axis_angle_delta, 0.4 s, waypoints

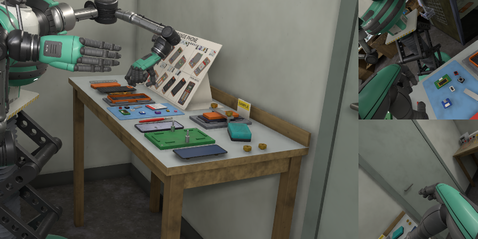R 394 -346 1167, 54 82 -20, 84 -54 9, 96, tips 15 -12 123, 21 106 124, 4 106 125, -13 107 122, -28 104 102. L 416 241 932, -1 0 -100, 87 49 -1, 25, tips 16 -17 108, 17 -70 108, 6 -44 75, -10 -40 66, -22 -39 59. Camera 645 -1410 1354, -4 95 -31, 100 7 7

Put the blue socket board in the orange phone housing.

right position: 0.0 0.0 0.0; rotation: 0.06 -0.09 0.99 0.1
left position: 0.6 0.3 -1.7; rotation: -0.33 -0.94 0.01 0.5; gripper: 1.4; thumb: 0.1 -0.6 -0.2; index: 0.1 0.6 -0.2; middle: 0.0 0.0 -0.1; ring: 0.0 -0.1 0.0; little: 0.0 0.0 0.0
